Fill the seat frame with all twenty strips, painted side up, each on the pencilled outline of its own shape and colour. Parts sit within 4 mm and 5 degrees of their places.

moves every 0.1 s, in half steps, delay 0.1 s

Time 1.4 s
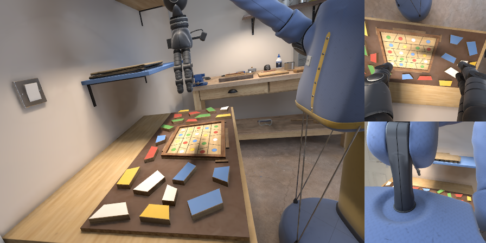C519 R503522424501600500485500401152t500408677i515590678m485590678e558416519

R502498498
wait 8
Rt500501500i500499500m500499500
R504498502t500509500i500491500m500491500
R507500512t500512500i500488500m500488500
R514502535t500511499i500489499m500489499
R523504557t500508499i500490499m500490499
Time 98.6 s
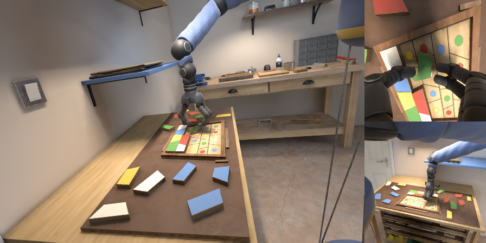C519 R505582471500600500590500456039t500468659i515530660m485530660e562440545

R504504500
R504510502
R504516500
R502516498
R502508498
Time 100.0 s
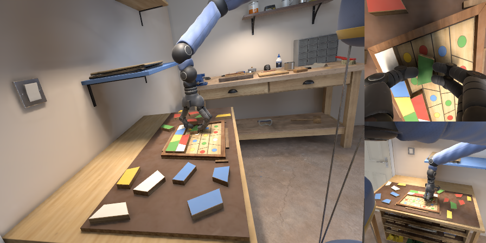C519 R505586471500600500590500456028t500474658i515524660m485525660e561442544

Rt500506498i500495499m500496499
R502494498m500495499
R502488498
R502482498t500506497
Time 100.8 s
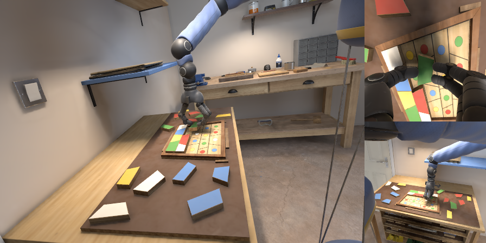C519 R503579470500600499592500460028t500474659i515524660m485525660e562439545

R471484478500476500500e469488478
R467494478502474500500e469496478
R475500478502478500500e473506478
R483500485500484500500e479502483
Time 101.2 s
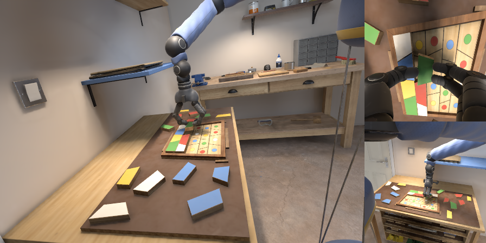C519 R497578466500600500597500475028t500474659i515524660m485525660e556438540

R491500489500490500500e489502491
R496500494
R500498498500498502500
hold
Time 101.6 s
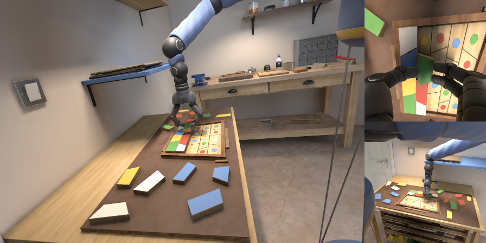C519 R495579465500600500598500480028t500474659i515524660m485525660e554438539

R502496498500500500500
R502496498
hold
hold
hold
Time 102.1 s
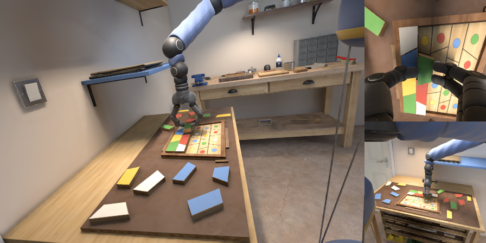C519 R495579465500600500598500480028t500474659i515524660m485525660e554438539

R500502500
R498506502
R498510500
R500512498
R498510496
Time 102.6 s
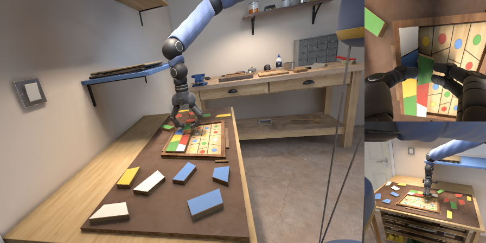C519 R495581465500600500598500480028t500474659i515524660m485525660e553439538

R496506494
R496506494
R500510496
R502510498
